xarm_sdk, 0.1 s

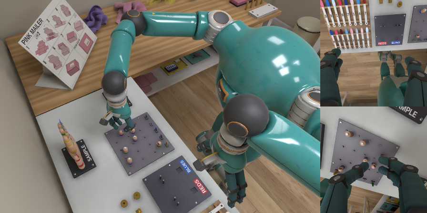R 550 -96 115, 2 -2 -100, 54 -84 3, 19, tips 0 -18 145, 12 18 147, -12 17 146. L 411 254 302, 0 0 -100, 0 -100 0, 126, tips 0 75 145, 12 -74 147, -12 -74 147. Base. Camera 641 397 851, -28 -55 -79, -90 44 1
right.set_servo_cartesian([549.6, -96.1, 115.2, 178.5, -0.1, 32.7])
right.set_gripper_position(126)
right.move_thumb(0.0, -18.3, 145.5)
right.move_index(11.5, 17.8, 146.6)
right.move_middle(-11.5, 17.2, 146.4)
left.set_servo_cartesian([411.4, 254.4, 301.9, -179.9, 0.0, 0.0])
left.set_gripper_position(850)
left.move_thumb(0.0, 75.1, 145.4)
left.move_index(11.5, -74.0, 146.6)
left.move_middle(-11.5, -74.0, 146.6)
base.move(0.0, 0.0, 0.0)

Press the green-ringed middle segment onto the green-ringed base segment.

right.set_servo_cartesian([558.3, -66.7, 84.5, 179.0, 0.1, 24.2])
right.set_gripper_position(127)
right.move_thumb(0.0, -18.1, 145.4)
right.move_index(11.5, 17.9, 146.6)
right.move_middle(-11.5, 17.5, 146.5)
left.set_servo_cartesian([411.3, 254.5, 301.8, -180.0, 0.0, 0.0])
base.move(0.1, -0.1, 0.0)
